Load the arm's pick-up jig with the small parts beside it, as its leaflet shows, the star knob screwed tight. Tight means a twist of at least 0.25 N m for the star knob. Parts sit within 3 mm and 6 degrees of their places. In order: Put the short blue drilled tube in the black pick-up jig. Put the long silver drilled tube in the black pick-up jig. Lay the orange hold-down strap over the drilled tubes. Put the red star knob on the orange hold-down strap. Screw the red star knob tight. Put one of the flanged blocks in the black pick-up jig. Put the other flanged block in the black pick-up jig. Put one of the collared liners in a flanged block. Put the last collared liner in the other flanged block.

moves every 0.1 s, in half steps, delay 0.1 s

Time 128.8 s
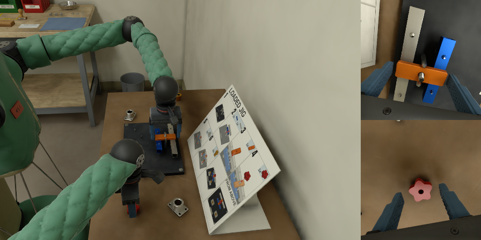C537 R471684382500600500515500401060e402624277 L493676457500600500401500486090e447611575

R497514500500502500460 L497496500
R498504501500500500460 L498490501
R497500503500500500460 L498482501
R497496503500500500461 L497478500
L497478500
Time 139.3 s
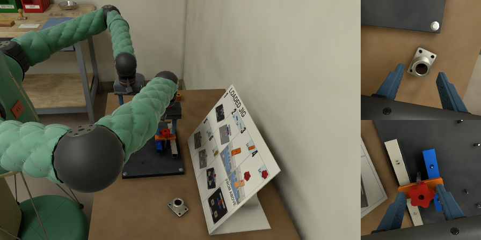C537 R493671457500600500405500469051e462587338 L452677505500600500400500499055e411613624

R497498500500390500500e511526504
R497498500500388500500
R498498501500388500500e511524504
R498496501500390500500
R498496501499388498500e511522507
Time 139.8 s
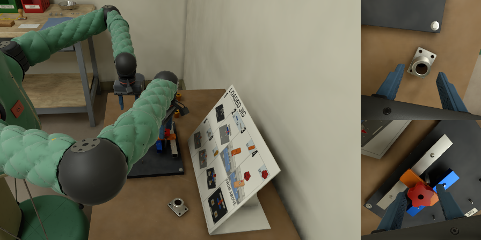C537 R493671457500600500477500403051e463592336 L452677505500600500400500499055e411613624

R497498500499388498500
R497498500498388501500e510522505
R497496500498388501500
R498496501500396500500e510520505
R497498500500434500500
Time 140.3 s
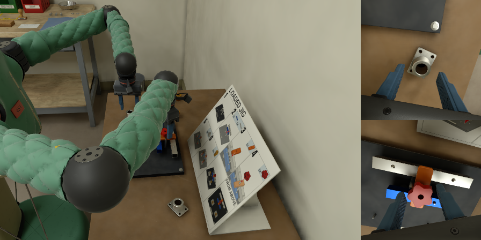C537 R493671457500600500571500430051e464597335 L452677505500600500400500499055e411613624

R497498500500476500500
hold
R498496501
hold
hold
R497498500500500500460
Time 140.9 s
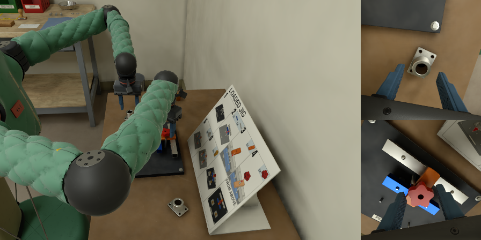C537 R493671457500600500583500445051e464597335 L452677505500600500400500499055e411613624

R497498500500500500460
R497498500500500500460
R494498502500500500490
R494498502500526500490
R496498501500570500490e503494510
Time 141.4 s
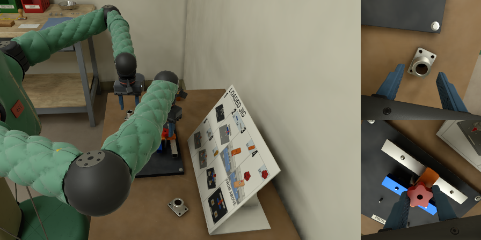C537 R494671457500600500582500443038e464597335 L452677505500600500400500499055e411613624

R496498501500600500500
R497498503500614500500e503486513
R497498503500614500500
R497498503499616498500e503484513
R497498503499616498500
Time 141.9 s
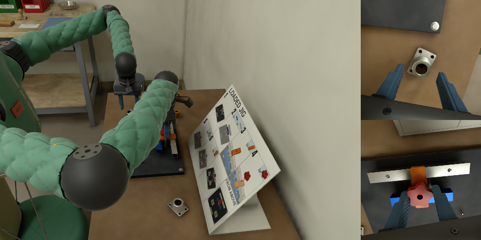C537 R493671456500600500515500401038e463594336 L452677505501600500400501499055e411613624

R498498504499614498500e503484513
R498498504499614498500
R500498503499614498500e503480516
R500498503500614500500
R500498503499614498500e502480514
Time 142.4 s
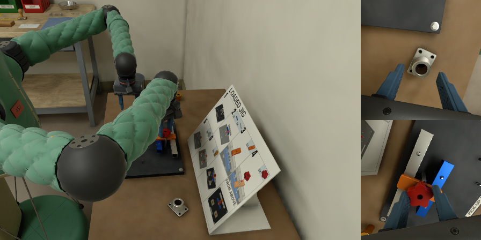C537 R493671457500600500416500445038e462588337 L452677505500600500400500499055e411613624

R500498503499614498500
R500498503500616500500e500478516
R501498502500616497500
R501498502499616498500e500476518
R500498500500616500500
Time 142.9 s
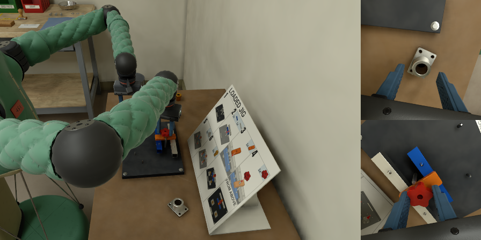C537 R493671457500600500410500544038e461581340 L452677505500600500400500499055e411613624

R500498500499616498500e500476518
R500498500499612498500
R500498500499612498500e500472521
R499498498499612498500
R499498498499614498500e497470524
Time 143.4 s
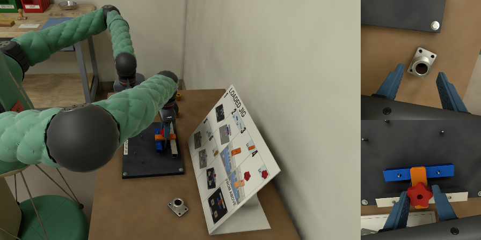C537 R493671457500600500494500600038e459573343 L452677505500600500400500499055e411613624

R499498498499612498500
R497498497499614498500e497468527
R496498498500614500500
R496498498500612500500e495464531
R496498498500586500513
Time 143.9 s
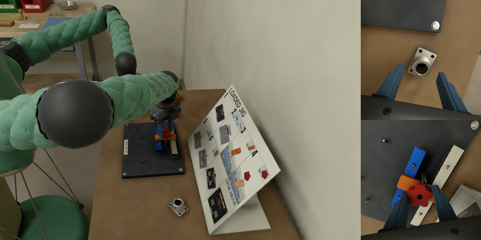C537 R494671457500600500583500556038e456564347 L452677505500600500400500499055e411613624

R494498500500544500500
R494498500500512500500
R497496500
hold
hold
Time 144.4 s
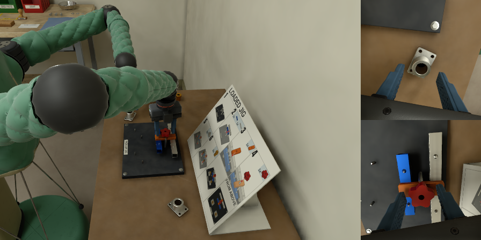C537 R493671457500600500596500529051e455561349 L452677505500600500400500499055e411613624

R497498500500474500500
R497498500500430500500
R499498498500398500500e521542490
R499498498499382498500
R497498500499384498500
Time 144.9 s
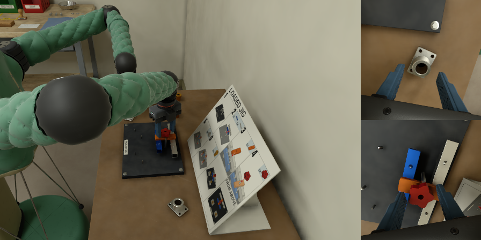C537 R493671457500600500567500574051e457568345 L452677505500600500400500499055e411613624

R497498500500384500500e519544492
R498498501500386500500
R498496501500384500500
R497498500500386500500e516536497
R497498500500388500500
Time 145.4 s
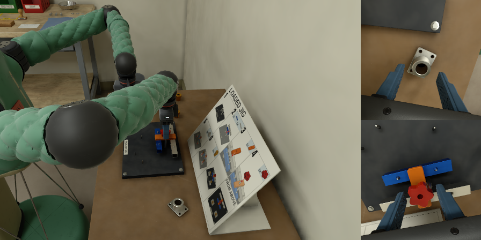C537 R493671457500600500467500594051e460577341 L452677505500600500400500499055e411613624

R497498500500390500500
R497498500500390500500e513532500
R498498501500390500500
R498496501500388500500e513528502
R497496500500388500500
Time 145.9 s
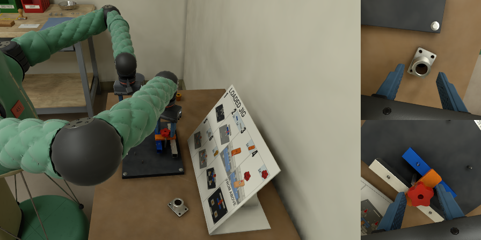C537 R493671457500600500402500521051e461584339 L452677505500600500400500499055e411613624

R497498500500390500500e513528502
R497498500500388500500
R498498501500388500500e513528502
R497498500500390500500
R497498500500388500500e510524502
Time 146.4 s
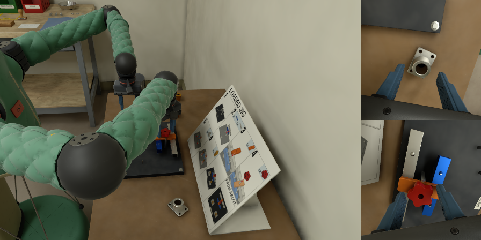C537 R493671457500600500431500428051e463590337 L452677505500600500400500499055e411613624

R497498500500388500500
R498496501499388498500e511520507
R498496501499388498500
R498496501500390500500e510520505
R497498500498388501500
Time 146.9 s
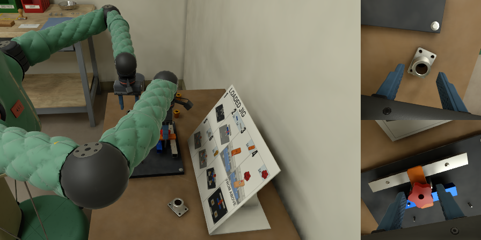C537 R493671457501600500515500401051e463594336 L452677505500600500400500499055e411613624

R497498500498390501500e510522505
R497498500500408500500
R498496501500450500500
hold
hold
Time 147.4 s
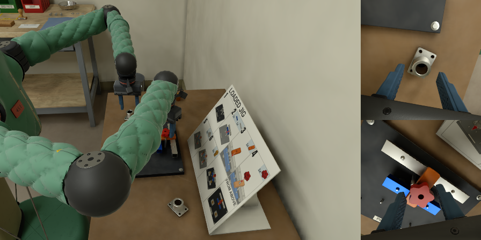C537 R493671457500600500583500445051e464598335 L452677505500600500400500499055e411613624

R497498500
R497498500500500500460
R497498500500500500460
R497498500500500500460
R498496501500500500460
R498496501500500500490
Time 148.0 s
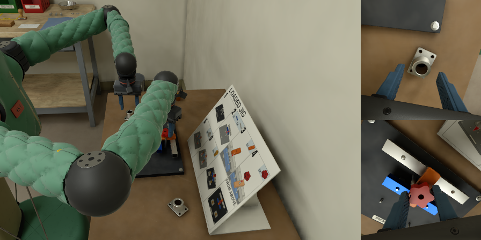C537 R493671457500600500583500444039e464598335 L452677505500600500400500499055e411613624

R498496501502500499490
R498496501502520499490
R497496500500564500500e503492510
R497496500500596500500
R498496501500610500500e502486511
R498496501500612500500
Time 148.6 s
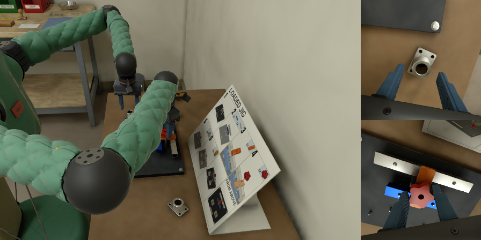C537 R493671457500600500546500411039e464595336 L452677505500600500400500499055e411613624

R497496500500612500500e503488513
R497496500500610500500
R497498500499612498500e503482516
R497496500500612500500
R497496500500612500500e502484514
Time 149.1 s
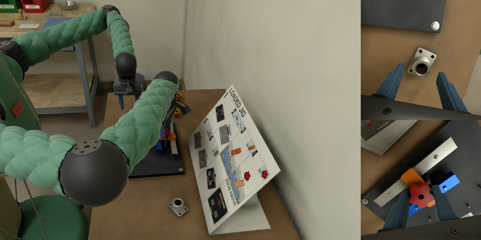C537 R493671457500600500448500414039e463590337 L452677505500600500400500499055e411613624

R497496500500610500500
R497496500500610500500e502482514
R497496500500614500500
R497496500500612500500e502480517
R498496501500612500500
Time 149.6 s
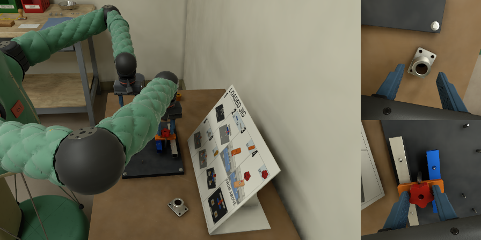C537 R493671457500600500400500500039e461584338 L452677505500600500400500499055e411613624

R498496501500610500500
R498496501500610500500e502482517
R498496501500612500500
R498496501500612500500e498474520
R498496501500616500500
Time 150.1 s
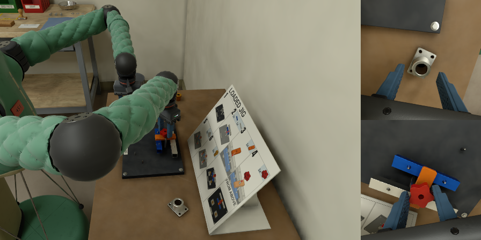C537 R493671457500600500447500585039e460578341 L452677505500600500400500499055e411613624

R498496501500616500500
R498496501500616500500e500472524
R498496501499618498500
R498496501499618498500
R498496501500616500500e496470530
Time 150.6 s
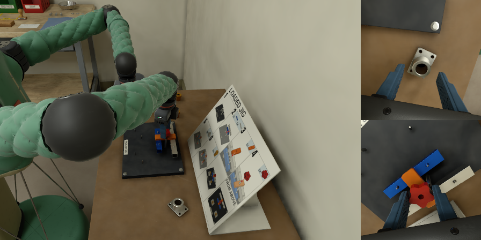C537 R493671457500600500549500587039e457569344 L452677505500600500400500499055e411613624

R498496501500618500500
R498496501500594500512
R498496501499548498500
R498496501499514498500
R498496501500502500500
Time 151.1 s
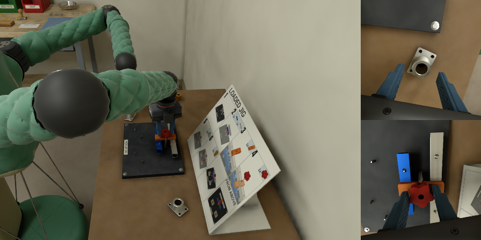C537 R493671457500600500595500530039e455563348 L452677505500600500400500499055e411613624

hold
hold
R497498500500478500500
R497498500500434500500e516528497
R499498498500398500500
